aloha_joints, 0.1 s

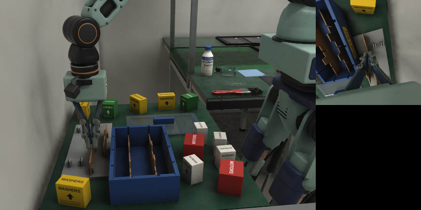R joints 4 67 27 71 -34 49 -60, 628 122 828, 0 0 -100, 100 1 0, 2. Torso joints 429. Camera 530 823 1217, -10 -92 -39, -99 11 0
[0.067, 1.174, 0.473, 1.241, -0.587, 0.859, -1.042, 0.01, 0.429]

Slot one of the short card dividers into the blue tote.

[0.071, 1.102, 0.484, 1.278, -0.562, 0.892, -1.016, 0.00, 0.429]
